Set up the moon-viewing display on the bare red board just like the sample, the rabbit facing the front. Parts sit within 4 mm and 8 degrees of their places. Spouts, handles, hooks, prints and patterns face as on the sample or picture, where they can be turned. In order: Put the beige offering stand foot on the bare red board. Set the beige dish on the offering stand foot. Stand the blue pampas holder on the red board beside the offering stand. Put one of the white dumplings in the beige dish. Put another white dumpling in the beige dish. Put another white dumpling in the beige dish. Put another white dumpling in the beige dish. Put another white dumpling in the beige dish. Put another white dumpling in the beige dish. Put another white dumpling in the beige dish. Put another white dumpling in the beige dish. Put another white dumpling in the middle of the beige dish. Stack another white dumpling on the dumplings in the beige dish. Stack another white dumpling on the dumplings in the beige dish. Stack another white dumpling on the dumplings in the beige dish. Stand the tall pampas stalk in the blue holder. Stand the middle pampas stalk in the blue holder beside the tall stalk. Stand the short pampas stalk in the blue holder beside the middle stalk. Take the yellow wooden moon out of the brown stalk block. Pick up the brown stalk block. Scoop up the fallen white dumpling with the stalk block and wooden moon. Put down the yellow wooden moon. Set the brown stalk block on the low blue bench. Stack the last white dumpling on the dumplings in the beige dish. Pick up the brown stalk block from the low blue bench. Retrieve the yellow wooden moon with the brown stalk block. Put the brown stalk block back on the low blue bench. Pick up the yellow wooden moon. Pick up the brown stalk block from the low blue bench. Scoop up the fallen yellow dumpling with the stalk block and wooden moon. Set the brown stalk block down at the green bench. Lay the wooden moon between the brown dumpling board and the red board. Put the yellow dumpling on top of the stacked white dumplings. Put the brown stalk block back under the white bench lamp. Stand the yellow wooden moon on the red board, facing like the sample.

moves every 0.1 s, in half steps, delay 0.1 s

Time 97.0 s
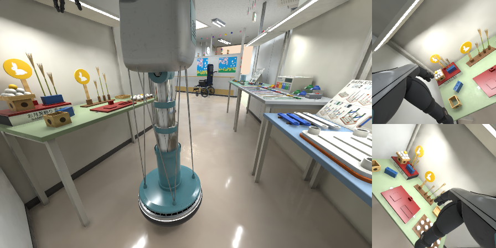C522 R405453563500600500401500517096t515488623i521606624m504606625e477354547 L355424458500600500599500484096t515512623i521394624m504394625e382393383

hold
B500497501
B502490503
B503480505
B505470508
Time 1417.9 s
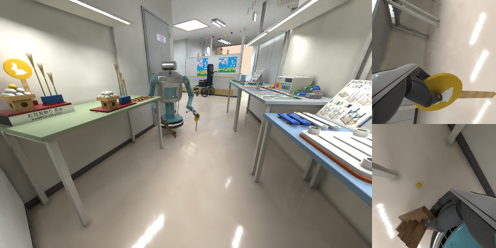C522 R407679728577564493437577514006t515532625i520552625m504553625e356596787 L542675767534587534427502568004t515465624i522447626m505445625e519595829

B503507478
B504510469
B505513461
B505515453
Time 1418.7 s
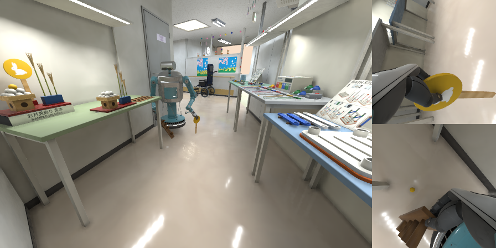C522 R397679734573564476442577527006t515532625i520552625m504553625e361596802 L538675741541587526444502583004t515465624i522447626m505445625e530595807

R500500500500500498500 B510523425
B510524422
B510525421
R500498502 B510525420
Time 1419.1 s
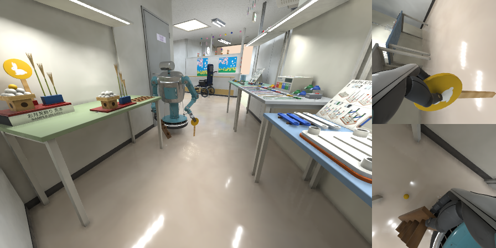C522 R390679741566564460450577540006t514532625i520552625m504553625e370597816 L529675716546587516464502593004t516465624i522447626m505445625e535595782

B510524420
B510524421
B510524424
B509523427
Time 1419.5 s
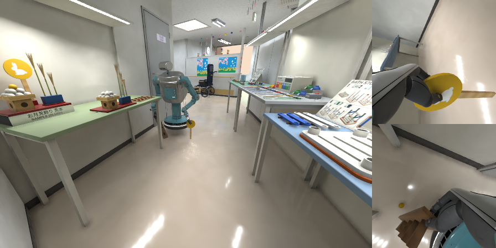C522 R383679751554564445461577551006t514532625i520552625m504553625e383596828 L512675693549587504488502599004t516465624i522447626m505445625e534595755

B508521431
B508519437
B507518443
B506516450
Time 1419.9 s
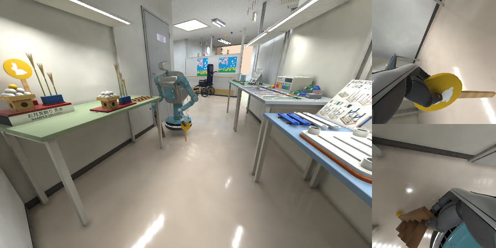C522 R380679760541564435473577558006t514532625i520552625m504553625e396596836 L493675676548587494509502600004t516465624i522447626m505445625e528595732

B505513457
B504511465
B503508474
B502505483
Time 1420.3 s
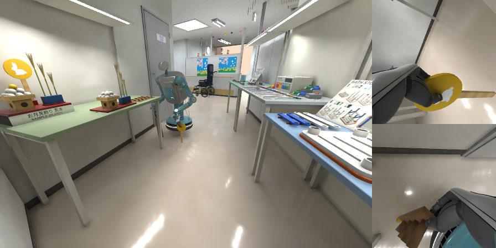C522 R379679766532564430481577561006t514532625i520552625m504553625e405596839 L480675668547587487523502597004t516465624i522447626m505445625e522595718

B501502492
hold
hold
R502508498
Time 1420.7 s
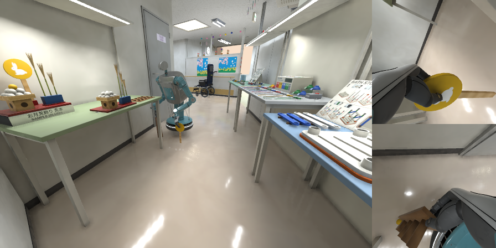C522 R379679768530564429483577562006t514532625i520552625m504553625e407596840 L476675666546587486526502597004t516465624i522447626m505445625e520595715

R504516499498498500500
R507522497t502535484m501494497
R509526498498498502500e491506494 Lt502485495i498510496
R507528495e487506495
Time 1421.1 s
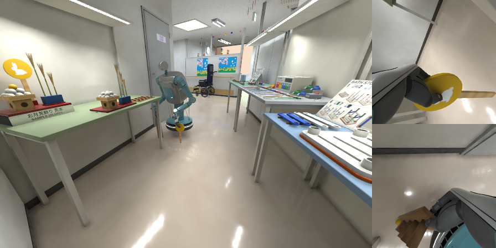C522 R380682767531564430482577562006t514532625i520552625m504553625e407597838 L477675666546587486526502597004t516465624i522447626m505445625e520595716

R507528495e480506496
R507526495498498502500e485506493
R509526496e494506489
R508520491e499506485
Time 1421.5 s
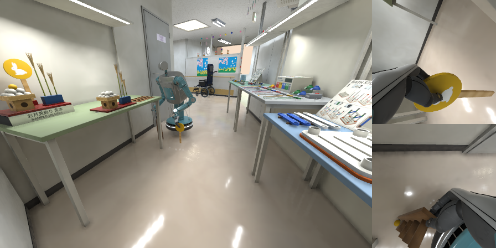C522 R381688766530564430481577561007t513532625i520552625m504554625e404598837 L477675666546587486526502597004t516465625i521446626m505446625e521595715

R508514489e499508485
R507506487e494506491
R505502487e489504496
R502500490e486502499
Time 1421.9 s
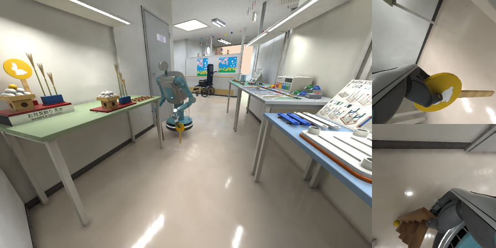C522 R383692764531564430480577561007t513532625i520552625m504554625e404600834 L476675666546587486526502597004t516465625i521446626m505446625e520595715

R504498493e485502501
Re489502502
R500498498
hold
